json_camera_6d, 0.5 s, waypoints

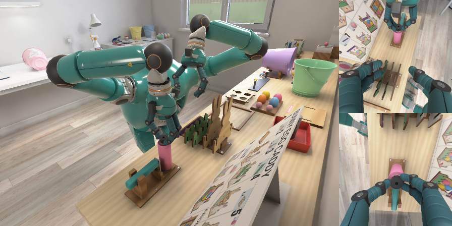R -20 72 561, 3 87 50, 84 24 -48, 18, tips 0 -17 145, 12 18 147, -12 18 146. L 64 -78 657, -18 98 3, -90 -18 41, 56, tips 0 37 145, 12 -36 146, -12 -35 147. Base. Camera 1261, -3 -86 -50
{"right": {"position": [-0.020, 0.072, 0.561], "rotation": [0.536, -0.436, 0.723, 0.843, 0.242, -0.480], "gripper": 0.018, "thumb": [0.000, -0.017, 0.145], "index": [0.012, 0.018, 0.147], "middle": [-0.012, 0.018, 0.146]}, "left": {"position": [0.064, -0.078, 0.657], "rotation": [-0.403, -0.048, -0.914, -0.896, -0.181, 0.405], "gripper": 0.056, "thumb": [0.000, 0.037, 0.145], "index": [0.012, -0.036, 0.146], "middle": [-0.012, -0.035, 0.147]}, "base": [0.000, 0.000, 0.000]}

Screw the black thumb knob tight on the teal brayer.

{"right": {"position": [-0.018, 0.071, 0.562], "rotation": [0.996, 0.017, -0.089, -0.085, 0.499, -0.863], "gripper": 0.004, "thumb": [0.000, -0.005, 0.140], "index": [0.012, 0.008, 0.144], "middle": [-0.012, 0.007, 0.143]}, "left": {"position": [0.064, -0.079, 0.658], "rotation": [-0.404, -0.036, -0.914, -0.897, -0.177, 0.404], "gripper": 0.056, "thumb": [0.000, 0.036, 0.145], "index": [0.012, -0.036, 0.146], "middle": [-0.012, -0.035, 0.147]}, "base": [0.000, 0.000, 0.000]}
